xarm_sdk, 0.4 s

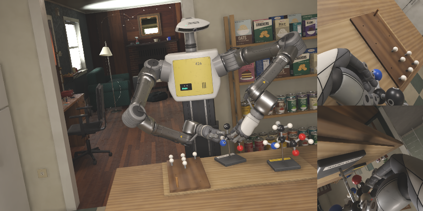R 431 137 111, 90 39 20, -26 84 -47, 12, tips 16 34 134, 26 63 136, 6 62 135, -11 47 60. L 514 188 151, -65 -57 -51, -75 35 56, 13, tips 16 -36 135, 25 -65 135, 7 -65 136, -11 -43 71. Base. Camera 2174 164 648, -97 -18 -19, -16 98 -12
right.set_servo_cartesian([430.5, 136.8, 110.6, -66.6, 59.2, -45.9])
right.set_gripper_position(99)
right.move_thumb(15.9, 34.3, 134.1)
right.move_index(25.9, 62.7, 135.7)
right.move_middle(6.0, 62.4, 134.8)
right.move_ring(-10.6, 46.6, 60.2)
left.set_servo_cartesian([513.8, 187.6, 151.0, 132.1, -40.6, -79.2])
left.set_gripper_position(106)
left.move_thumb(16.1, -36.1, 134.5)
left.move_index(25.5, -65.1, 135.3)
left.move_middle(7.2, -65.2, 135.6)
left.move_ring(-10.9, -43.5, 71.5)
base.move(0.0, 0.0, 0.0)

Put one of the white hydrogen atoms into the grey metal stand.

right.set_servo_cartesian([437.9, 142.2, 113.4, -66.7, 59.4, -46.1])
right.set_gripper_position(0)
right.move_thumb(16.9, 49.0, 129.9)
right.move_index(23.8, 53.7, 132.9)
right.move_middle(6.5, 57.2, 132.7)
right.move_ring(-10.6, 46.7, 60.3)
left.set_servo_cartesian([506.4, 184.0, 147.1, 132.2, -40.7, -79.3])
left.set_gripper_position(105)
left.move_thumb(16.1, -36.2, 134.9)
left.move_index(25.5, -65.2, 135.4)
left.move_middle(7.2, -65.4, 135.7)
left.move_ring(-11.0, -43.5, 71.5)
base.move(-0.1, 0.2, 0.0)
